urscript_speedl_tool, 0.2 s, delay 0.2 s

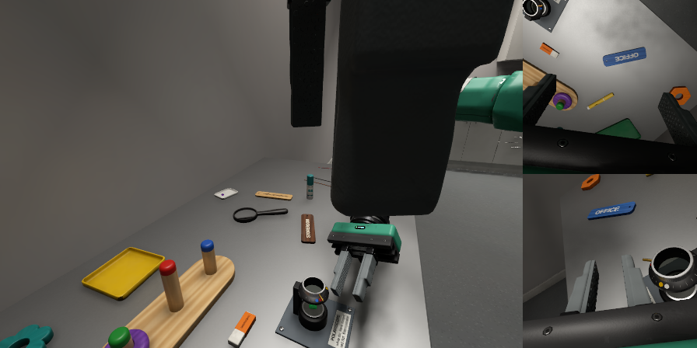R 122 308 287, -53 35 -78, -72 31 62, 26. L 28 16 109, 0 100 0, -4 0 -100, 110. Base. Camera 416, -2 35 94, 100 5 0

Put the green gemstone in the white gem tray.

speedl(in_tool([-0.062, 0.044, -0.018, -1.13, 0.32, 0.14]), a=5) # right
rq_move(195) # right
speedl(in_tool([0.001, -0.002, -0.001, 0.00, 0.00, 0.00]), a=5) # left
rq_move(0) # left
set_base([0.000, 0.000, 0.00])
